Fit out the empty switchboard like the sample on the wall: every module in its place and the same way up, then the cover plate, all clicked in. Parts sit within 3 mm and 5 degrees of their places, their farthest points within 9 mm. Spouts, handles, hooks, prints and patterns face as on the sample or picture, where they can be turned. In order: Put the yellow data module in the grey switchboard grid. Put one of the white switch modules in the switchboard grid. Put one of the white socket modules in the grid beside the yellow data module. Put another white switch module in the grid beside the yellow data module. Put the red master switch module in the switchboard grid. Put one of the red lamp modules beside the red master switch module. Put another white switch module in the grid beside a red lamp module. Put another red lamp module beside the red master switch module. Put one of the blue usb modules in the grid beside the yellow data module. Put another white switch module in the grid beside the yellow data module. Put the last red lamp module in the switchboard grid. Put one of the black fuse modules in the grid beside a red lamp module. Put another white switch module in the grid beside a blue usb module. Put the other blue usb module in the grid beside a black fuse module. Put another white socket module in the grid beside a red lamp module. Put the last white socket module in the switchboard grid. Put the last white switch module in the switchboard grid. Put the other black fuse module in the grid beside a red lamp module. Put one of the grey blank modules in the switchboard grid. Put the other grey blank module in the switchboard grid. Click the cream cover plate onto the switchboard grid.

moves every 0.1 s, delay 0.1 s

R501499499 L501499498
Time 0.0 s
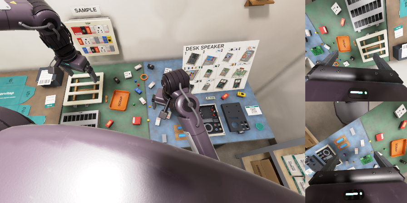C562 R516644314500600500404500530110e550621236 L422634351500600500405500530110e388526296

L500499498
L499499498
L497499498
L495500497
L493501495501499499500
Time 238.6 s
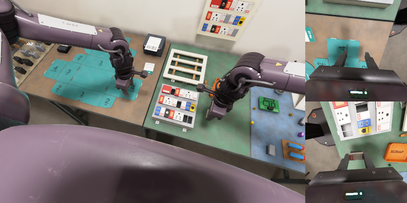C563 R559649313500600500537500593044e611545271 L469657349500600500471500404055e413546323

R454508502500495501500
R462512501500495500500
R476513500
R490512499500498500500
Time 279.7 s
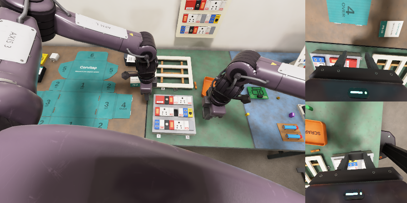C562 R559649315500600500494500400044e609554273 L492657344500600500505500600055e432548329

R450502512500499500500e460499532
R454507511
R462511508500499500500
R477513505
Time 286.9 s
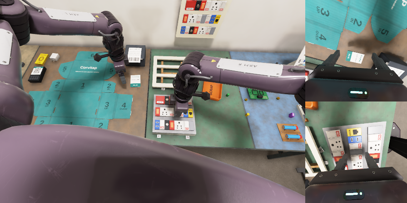C563 R528658322500600500496500400056e587558289 L459658374500600501478499598101e418548325

B502494490
B505483473
B509472456
B511464445
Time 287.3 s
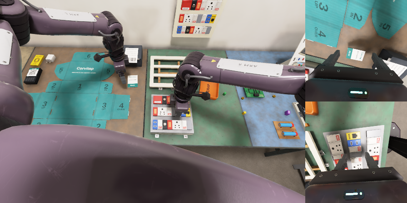C563 R530658322501600500496500400056e590558289 L461658373501600501478500598101e421548325

B511462440
B510464443
B509470453
R493497497 B506481470
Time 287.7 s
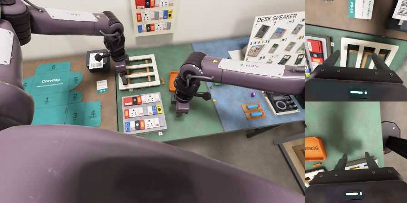C563 R528658321500600500495500400056e585558288 L459657373499600501478499598101e416548324

B502493488
hold
hold
hold
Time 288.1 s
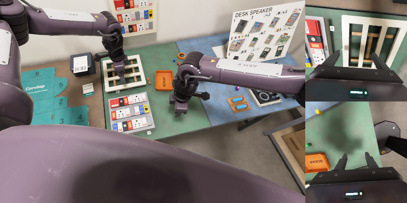C562 R527658322500600500496500400056e585558289 L458657373500600501478499598101e416548325

hold
hold
hold
hold
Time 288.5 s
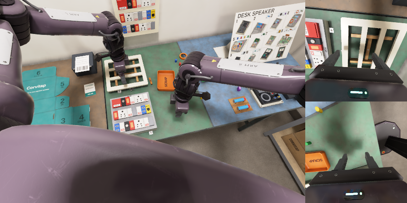C563 R529658322500600500495500400056e587558289 L459658373500600501478499598101e418548325

hold
hold
L501498508
L503497518
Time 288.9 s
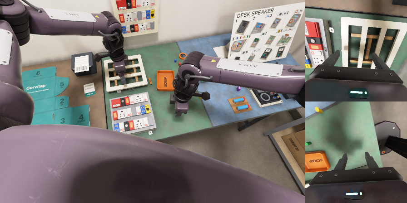C563 R528658322500600500496500400056e587558289 L459658373500600501478499598101e418548325

L504502529
L502508535
L501513525
L501513509500500500500
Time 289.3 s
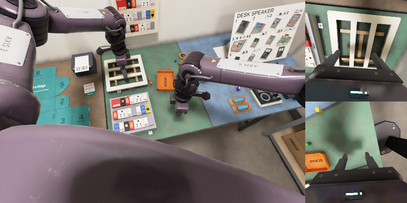C563 R529658322500600500496500400056e587558289 L460659386500600500478500598101e428551328

L500507500
hold
hold
hold
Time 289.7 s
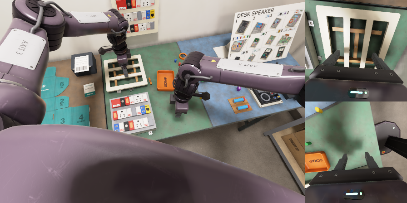C563 R528658322500600500496500400056e587558289 L460663388500600500478500598101e433555329

hold
hold
hold
hold
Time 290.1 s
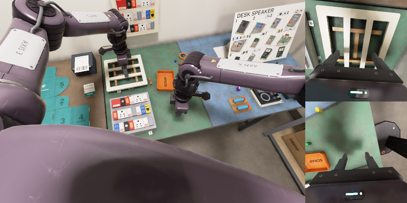C563 R528658322500600500496500400056e587558289 L460663388500600500478500598101e433555329

L501499498
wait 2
L500499498
L500503498
L500509497
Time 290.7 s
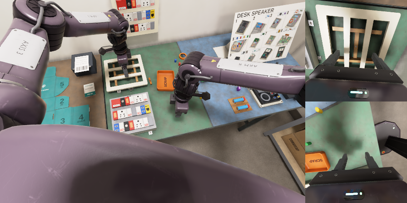C563 R528658322500600500496500400056e587558289 L460663389500600500478500598101e433555329

L500514497500499500500
L500514498
L500510498
hold
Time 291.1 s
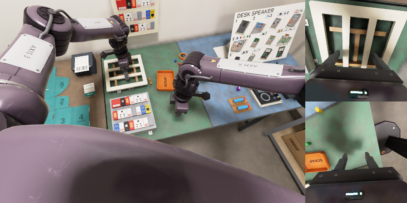C563 R528658322500600500496500400056e587558289 L460670388500600500477500597101e435559329

hold
hold
hold
L501499498500500500460
L501499498500500500460
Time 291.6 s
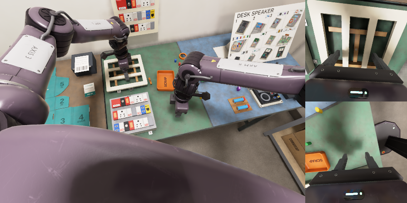C563 R528658322500600500496500400056e587558289 L460670388500600500477500597101e435560329

L500499497500500501460
hold
L501498498
L501498498500500500460
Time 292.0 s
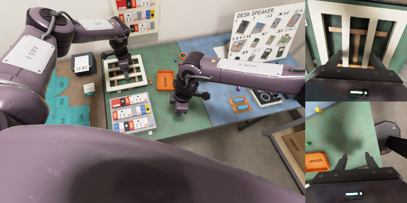C563 R528658322500600500496500400056e587558289 L460670388500600500477500597088e436560329

L500498498500500500490
L500498498500500500490
L500498498500500500490
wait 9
L500489497
L501479495
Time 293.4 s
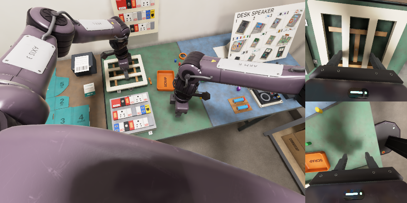C563 R528658322500600500496500400056e587558289 L460670388500600500477500597084e436560329

L503468486e483477499
L505464472e473473496
L508471458e469479492
L511484449e473488491
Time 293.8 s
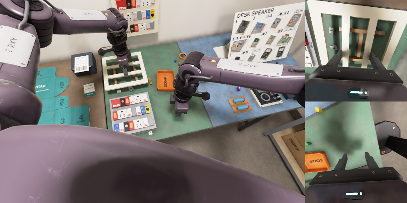C563 R528658322500600500496500400056e587558288 L461658382500600500477500597084e426550327

L513494445e479494492
L514498445
L514499445
L513499444
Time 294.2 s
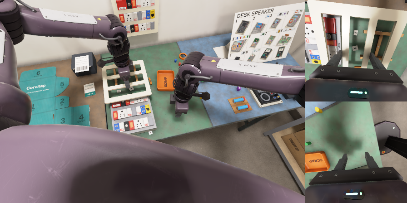C563 R528658322500600500496500400056e587558289 L466654360499600500477499597084e415546323

L513500444
L513501445e498502500
L511504449e503502502
L511508456
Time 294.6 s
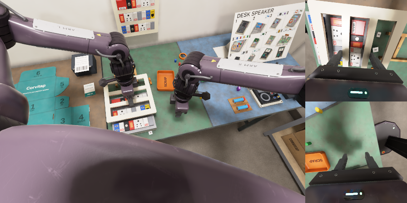C563 R529658322500600500496500400056e587558289 L472655336500600500477500597084e411547321

L507511471
L504511485
L501506494
L500501498
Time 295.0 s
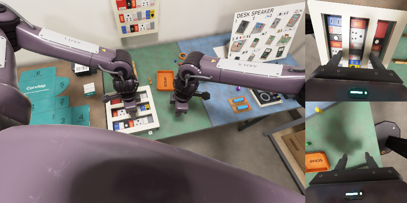C562 R528658322500600500496500400056e587559289 L475659323499600500477500597084e412551322

hold
hold
hold
hold
L501500500
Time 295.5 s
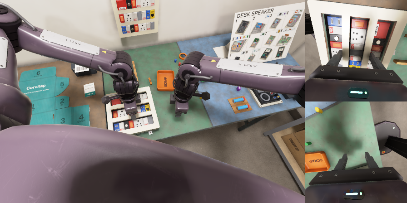C562 R528658322500600500496500400056e587558289 L475660323500600500477500597084e413551322

L501500500
hold
hold
L501503499
L501507499
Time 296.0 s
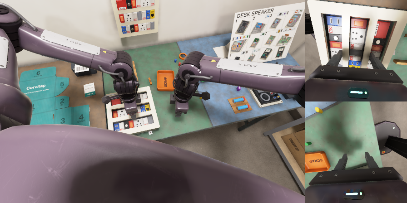C563 R528658322500600500496500400056e587558289 L475660323500600500477500597084e413551322

L501508498
L501506498
L500503499
L500500499
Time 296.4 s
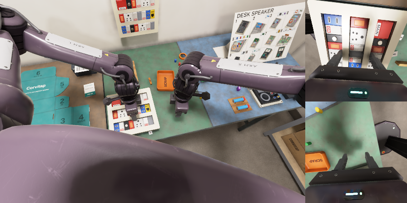C563 R528658322500600500496500400056e587558289 L475664323500600500477500597084e414553323

hold
hold
L501499498500501500510
L501499498500501500504
hold
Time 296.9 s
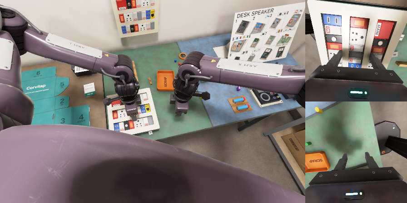C563 R528658322500600500496500400056e587558289 L475664323500600500478500597084e414553323

hold
hold
hold
L500499499
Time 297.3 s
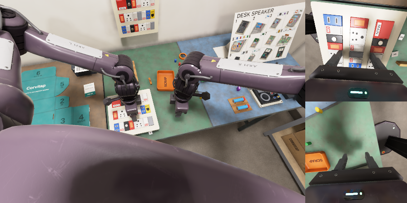C563 R528658322500600500496500400056e587558289 L475664323500600500478500598088e414553323

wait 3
L501496499
L500493499501500500468
L497493498
L494496498
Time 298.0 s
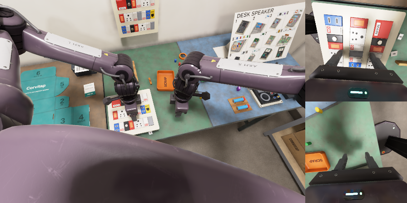C563 R528658322500600500496500400056e587558289 L475663323500600500478500598088e413553323

L495498498
hold
hold
hold
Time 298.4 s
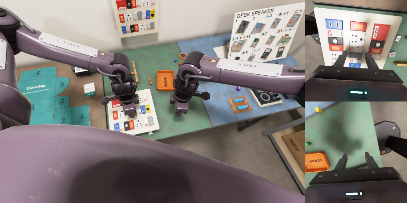C562 R528658322500600500496500400056e587559289 L473662323500600500478500598056e411552322

hold
hold
L499503499
L499507499
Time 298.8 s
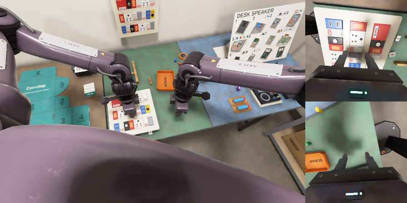C562 R528658322500600500496500400056e587558289 L473662323500600500478500598056e411552322

L500508499
L501506499500500500500
hold
hold
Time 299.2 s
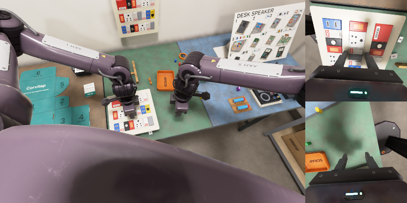C562 R528658322500600500496500400056e587558289 L473665323500600500478500598056e412554322

hold
L500503499
L500506499
L500508499
L500511499
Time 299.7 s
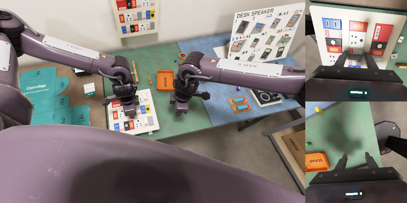C562 R528658322500600500496500400056e587559290 L473665323500600500478500598056e412554322

L500512499
L500512499
hold
L500511499
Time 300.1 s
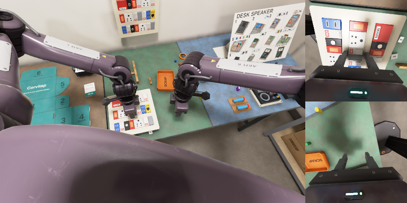C562 R529658323500600500496500400056e587559290 L473665324500600500478500598056e412554323

L500506499
L500501499e501499501
L500500499e503499501
Le501499501
hold
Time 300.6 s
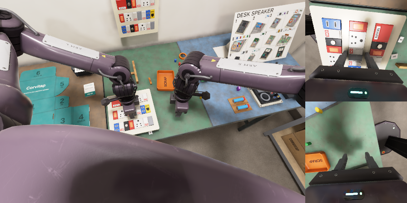C562 R528658322500600500496500400056e587558289 L473665323500600500478500598056e412554322

hold
L501493499
L500485499
L499473502
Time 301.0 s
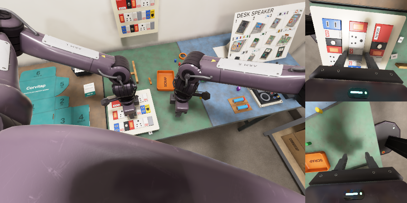C562 R528658322500600500496500400056e587558289 L473664323500600500478500598056e412553322

L496464507500500500524
L489464518e486481492
L484471527e486482491
L483477530
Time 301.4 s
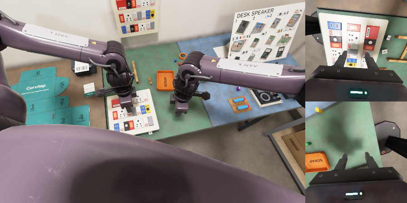C562 R528658322500600500496500400056e587558289 L470651327500600500478500598056e406546319

L485481527
L490487518
L494492510
hold
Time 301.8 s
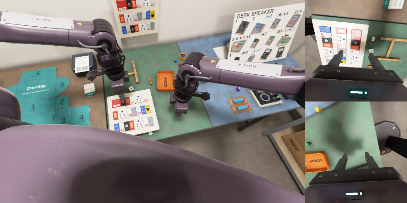C563 R529658322500600500496500400056e587559289 L464643338500600500478500598080e401543315

L500498500
hold
hold
hold
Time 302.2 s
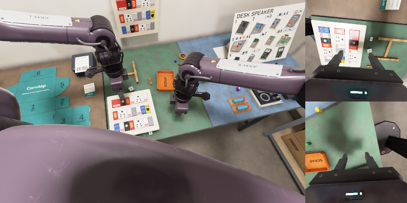C562 R529658322500600500496500400056e587559289 L463642340500600500478500598080e401542315

hold
hold
hold
hold
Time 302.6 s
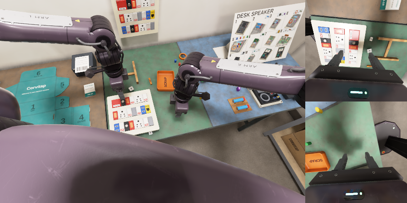C563 R529658322500600500496500400056e587559289 L463642340500600500478500598080e401542315

hold
hold
hold
hold
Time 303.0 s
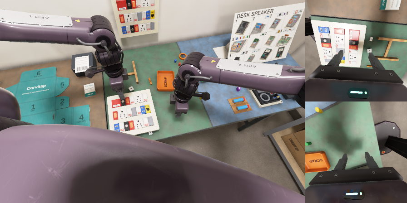C563 R529658322500600500496500400056e587559289 L463642340500600500478500598080e401542315

done
